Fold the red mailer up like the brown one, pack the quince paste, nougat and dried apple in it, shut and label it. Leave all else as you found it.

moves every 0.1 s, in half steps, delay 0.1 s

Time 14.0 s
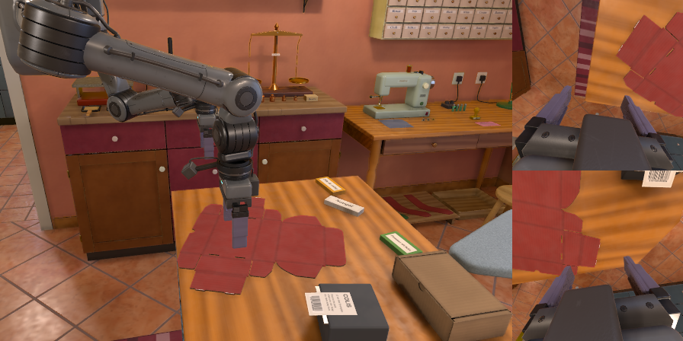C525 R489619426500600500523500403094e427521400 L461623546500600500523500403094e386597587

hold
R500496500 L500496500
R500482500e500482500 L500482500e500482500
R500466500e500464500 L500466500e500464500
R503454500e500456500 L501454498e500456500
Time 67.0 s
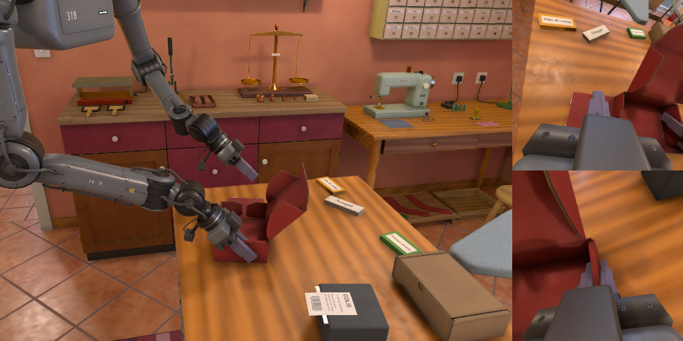C525 R499654453569573499498500400014e382581427 L500634524574566483495479402000e405568597

hold
L489504491504500511500
L477508484508502525500
L471506479511502532500
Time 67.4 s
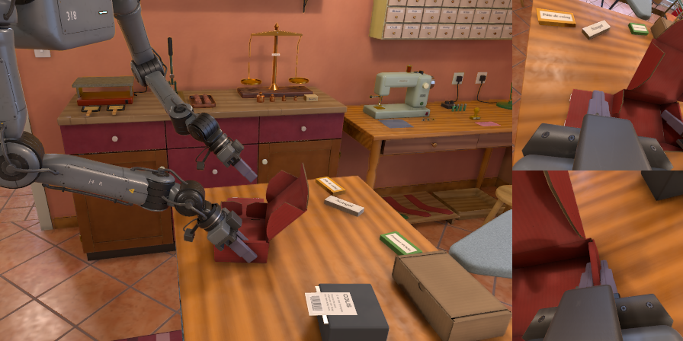C525 R499654453569573499498501400014e382581428 L498635522569570484496481402000e405568597

L466506478511502534500
L466506475511502534500
L466506478513502536500
L466506478513502536500
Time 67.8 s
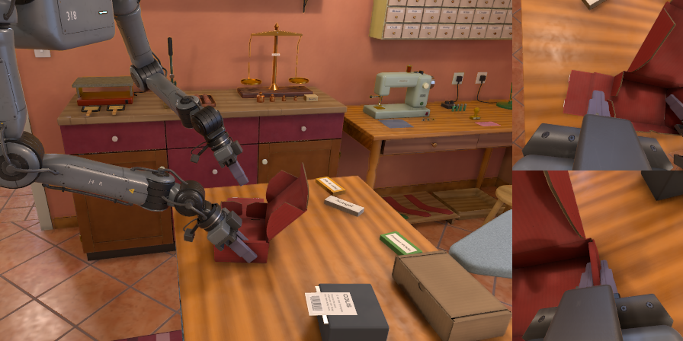C525 R499654453569573499498501400014e382581428 L491636517549587490499489401000e406571592

L466506478513502536500
L467512481511504534500
L470522483511504532500
L480546487508502519500
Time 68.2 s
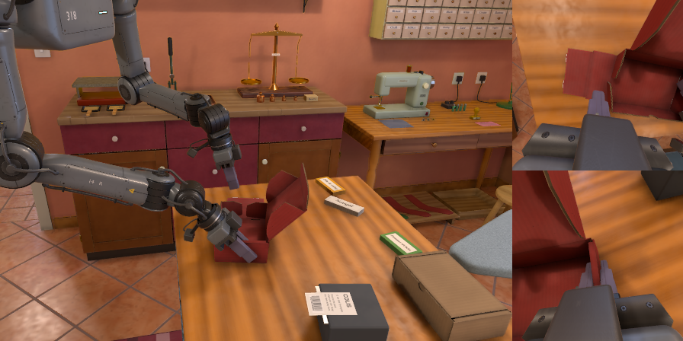C525 R499654453569573499498501400014e382581428 L485638513527596496498497400000e401578573

L494564488
L510546477
L525514456
L520500449
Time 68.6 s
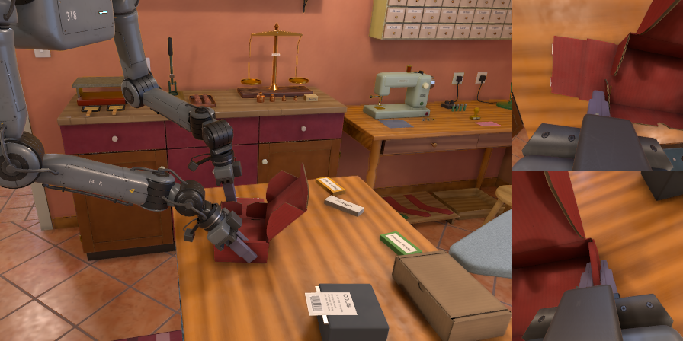C525 R499654453569573499498500400014e382581428 L484648508519598500498500400000e406579568

L505498455
L490500458
L481500459
L474500469
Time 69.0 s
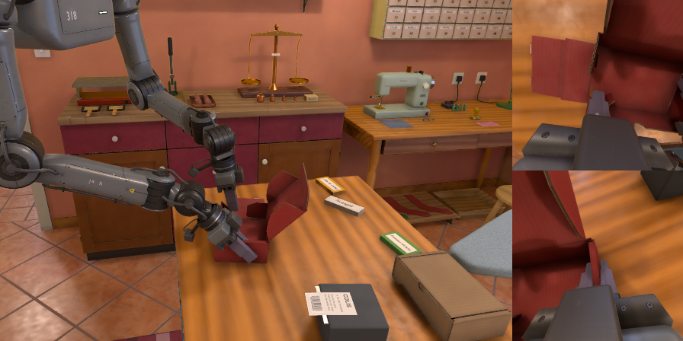C525 R499654453569573499498501400014e382581428 L484648498519598500498500400000e412579562

L475500480
L483500492
L496502499
L514502511
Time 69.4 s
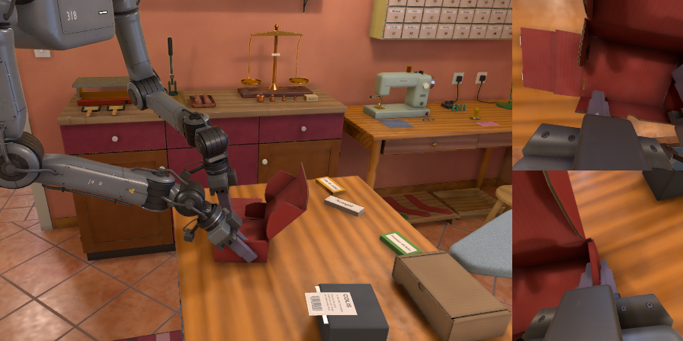C525 R499654453568573500499500400014e382581427 L480648494519598500498500400000e412579562

L528500525
L527500540
L515500545
L503500541
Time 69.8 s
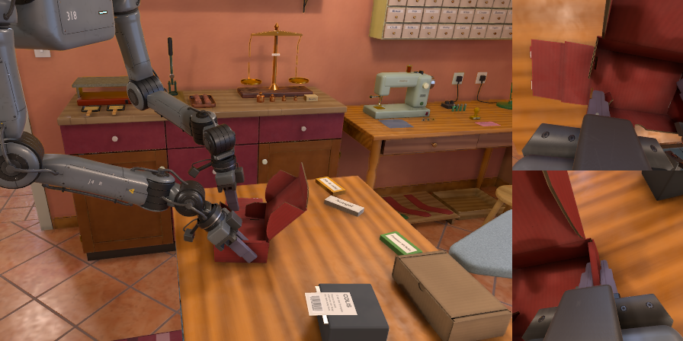C525 R499654453568573499498501400014e382581427 L485648500519598500498500400000e411579562

L497494533
L493462525
L493436518
L498454509
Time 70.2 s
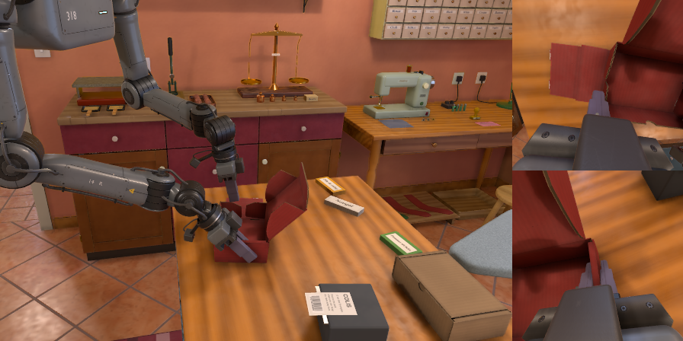C525 R499654453568573499498501400014e382581427 L485642507519598499498500400000e406579565

L500486503
hold
hold
R497506498498500499490 L508496522493498489500
L519492543488496480500
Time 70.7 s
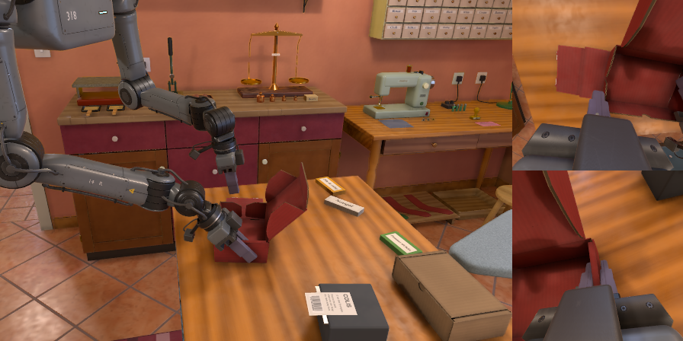C525 R499654453568573499498501400014e382581427 L485639508519598500498500400000e404580565

L522494559484494475500e472484570
L528492558483494473500
L528490561484496472500
L527488560482496471500
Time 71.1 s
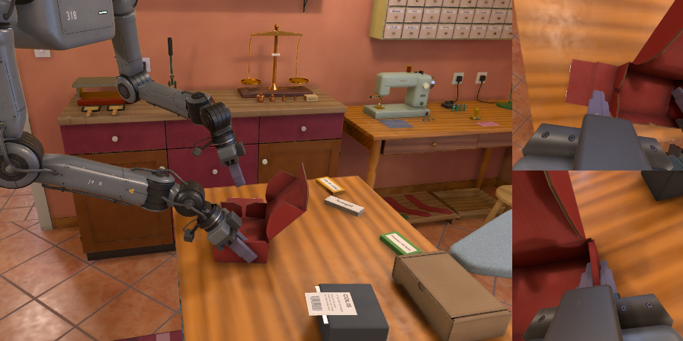C525 R499654452569573499498500400013e382580427 L490637519536593490501489401000e398577578

L525488561482494471500
L525490558482494471500
R497508500506500499500 L524494553484496472500
R497508498513500500500 L523502549483496473500
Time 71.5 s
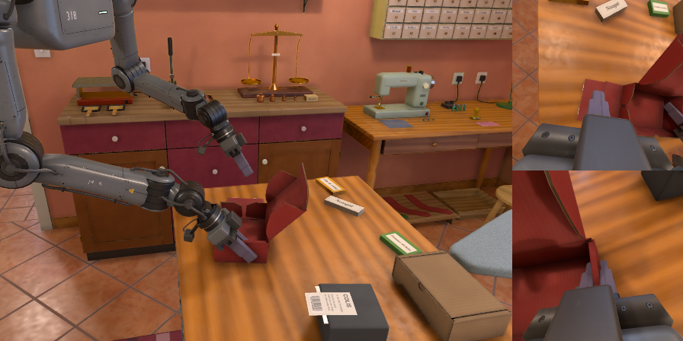C525 R499654452569573499498500400013e382580427 L496634532556580480500475403000e391571591

R495508496518502499500 L519526541483496479500
R495508496518500499500 L512550530486496486500
R495508496516500500500 L507564513486498492500
R497508498510500500500 L502570494488500498500
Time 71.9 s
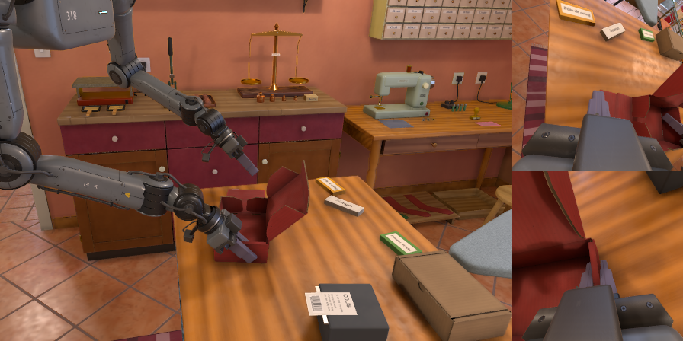C525 R499654452569572508498512401013e380580426 L500640541569567473499464407000e387569593

R497508498506500499500 L499562463
R497508498500500500500 L498542442
R497508500487500500500 L497514452
R498508503477500500500 L498488473
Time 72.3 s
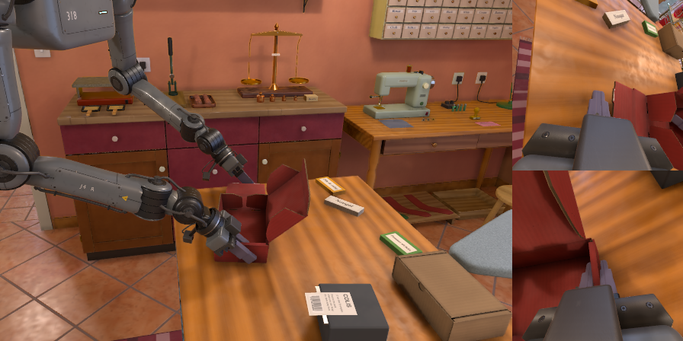C525 R499654452569572511498518402013e380580425 L501652536569565469498459409000e390574585

R497508508479500501500 L498462473
R496508505482500501500 L498444460500500500540e492498501
L499440450507500501540
L500446452516500500540
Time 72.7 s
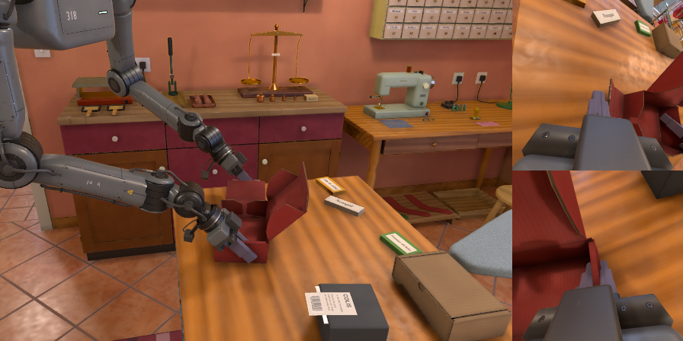C525 R499654452569573500498502400013e381580427 L500646527569565469498459409000e389574584

R496508499497500500500 L500456449524500499540
L499466450531500499540
L500478446531500499540
L499492443531500499540
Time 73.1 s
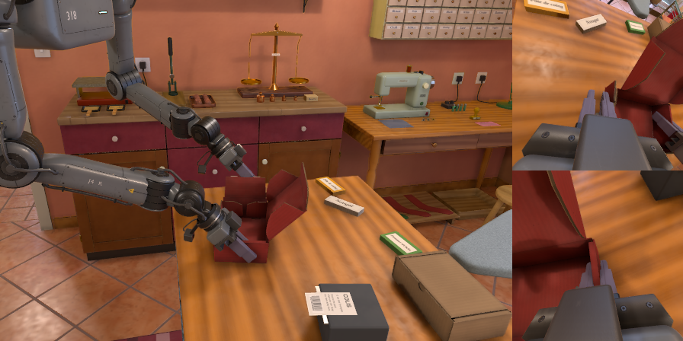C525 R499654453569573499498501400013e382580428 L500636516569569481498476403020e390576577

L498510445531498499531
L499526450526498500500
L499536466516502500500
L499544489506502499477
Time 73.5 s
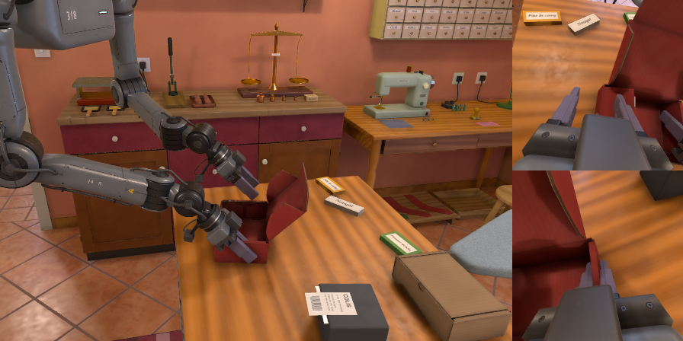C525 R499654452569573498497500400013e382580428 L500637504570571497499497400066e398580563

L499546502
L498544503500500503464
L498542503
R497508500 L498540503e509500495
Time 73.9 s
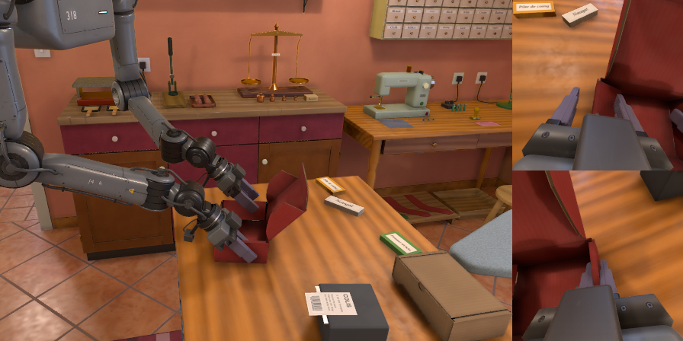C525 R499654452569572498498500400013e382580428 L500646503570571498498499400066e400580559

L498536503e511500496
L498528506500500500460
L498520512
L498516516506498502500
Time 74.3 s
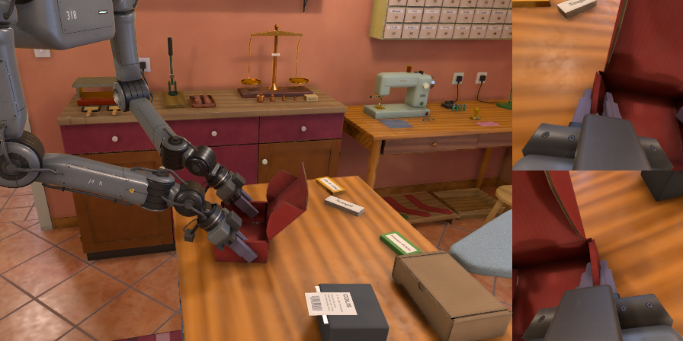C525 R499654453569572499498500400013e382580428 L500651501570571496497498400023e401580558

L497514513
L497510510
L497508510
hold
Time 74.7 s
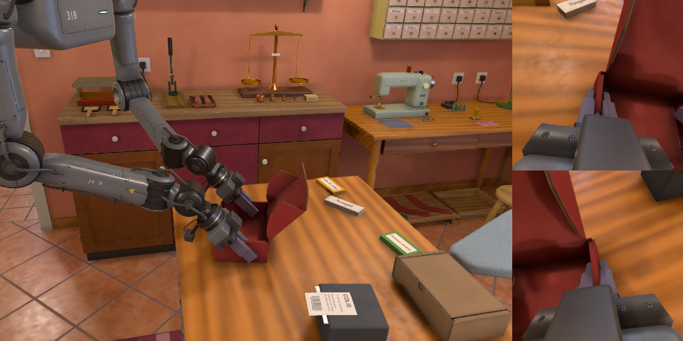C525 R499654453569572499498500400013e382580428 L500651502571570495497495400016e400580560

hold
L498512509510498503511
L498518509
L498520509
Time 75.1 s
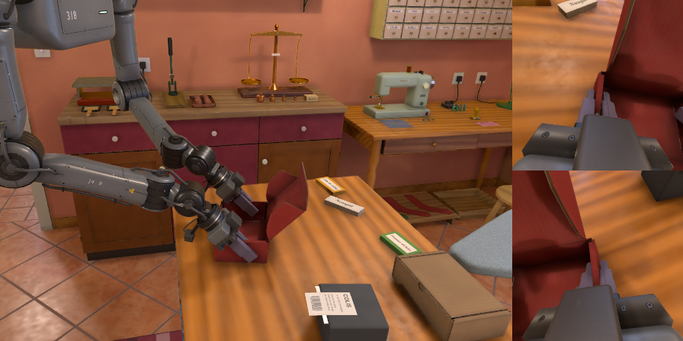C525 R499654453569572499498500400013e382580428 L500651502571570495497496400015e400580559

L498522509508498503493
L498518509508498503492
L502498504506498499474
L502494504
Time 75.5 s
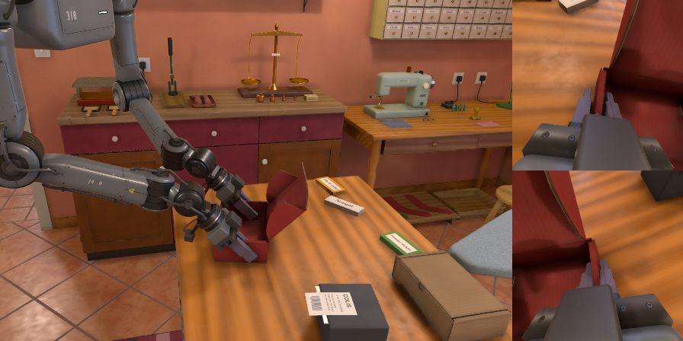C525 R499654453569572499498500400013e382580428 L500653503570571497497498400026e401580558

L502492507
L502494504503500500500
L502492501
hold
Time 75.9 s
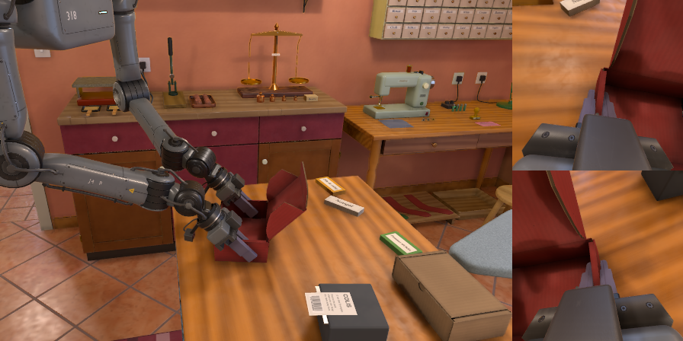C525 R499654453569572499498501400013e382580428 L500653503570572499498500400013e401580558

hold
hold
L500506500497500500508
L500514500
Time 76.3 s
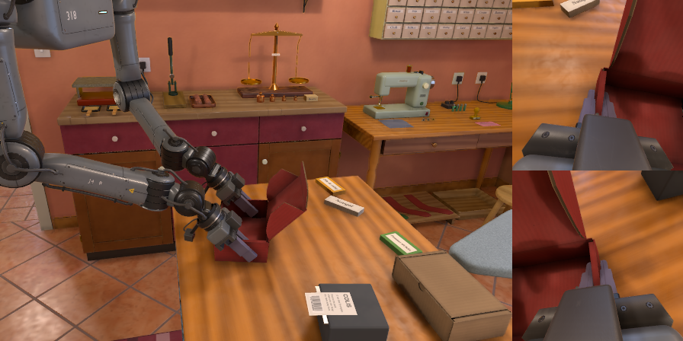C525 R499654453569572499497501400013e382580428 L500652503570572499498501400013e401580558

L499518502
L499520502
L499526502500498500508
L499528502500498500508
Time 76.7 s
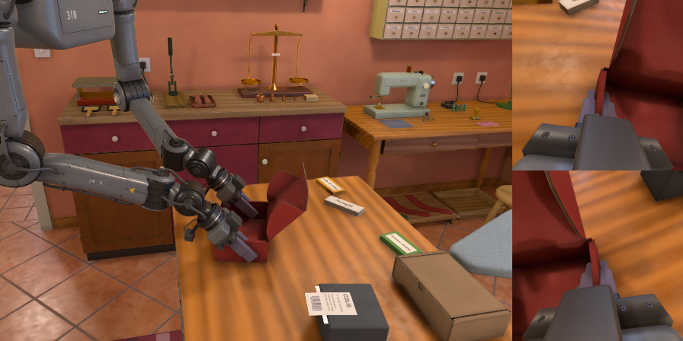C525 R499654453569572498497500400013e382580428 L500654503570572498498500400014e401580557

L498528503
L498524503500500500508
L498518503
L498510503
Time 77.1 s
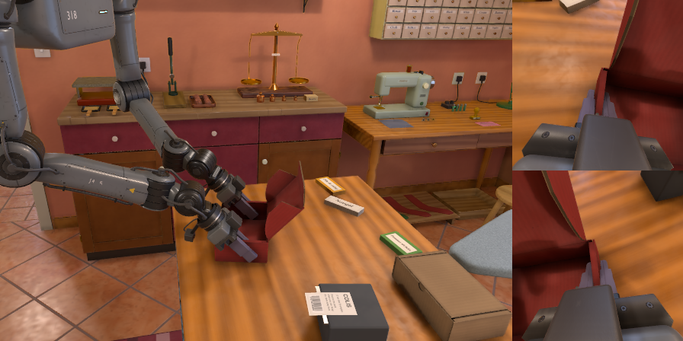C525 R499654453569572498497500400013e382580428 L500654503569572498498499400014e401580557

hold
L499508502
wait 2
Re506500487 L499508502501500498490
Re513498467
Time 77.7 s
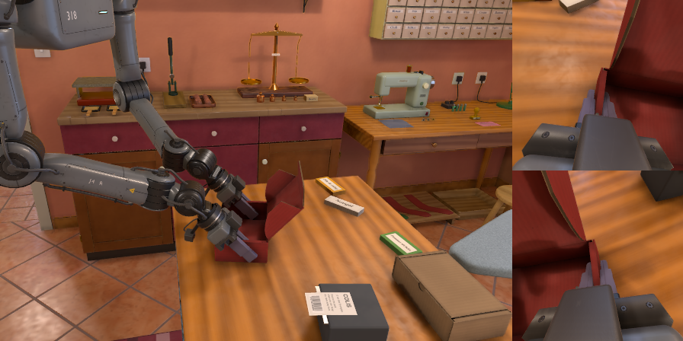C525 R499654453569572498497500400013e382580428 L500654503569572498498499400014e401580557

Re519496457
Re523494455
R497506500e522494459 L501506506
R502494520e521498486 L506494525
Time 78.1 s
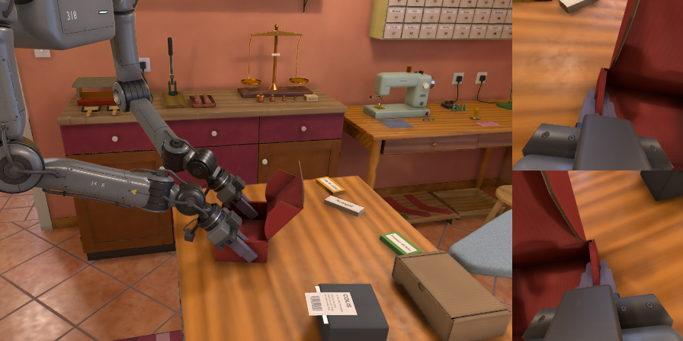C525 R499654453569572498497500400013e385580420 L500654503569572498498500400013e401580557

R512482546e522500515 L514482552
R524482576 L528482581
R532492592 L535492597
R531500599 L534498604
